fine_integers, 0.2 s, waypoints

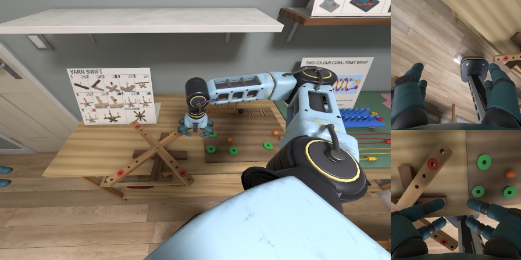R 391 -253 140, 10 -6 -99, -64 -77 -2, 32, tips 19 -24 109, 19 24 109, -19 24 109, -19 -24 109. L 467 313 282, 0 0 -100, 0 -100 0, 112, tips 19 66 131, 19 -66 131, -19 -66 131, -19 66 131. Base. Head -37 51. Camera 115 -45 585, 51 -38 -77, -60 -80 0
39146,-25316,14000,29302,-10566,1822,3218,1857,-2419,10908,1857,2419,10928,-1857,2436,10942,-1857,-2430,10939,46736,31275,28245,31401,6,-52,11170,1857,6610,13104,1857,-6607,13105,-1857,-6607,13105,-1857,6614,13101,0,0,0,-6385,8846

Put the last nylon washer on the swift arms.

34989,-31087,13562,27019,-14549,2151,3175,1857,-2379,10926,1857,2427,10882,-1857,2449,10898,-1857,-2439,10894,46731,31273,28261,31421,5,-16,11170,1857,6610,13104,1857,-6607,13105,-1857,-6607,13105,-1857,6614,13101,-14,-10,-2,-6381,8846
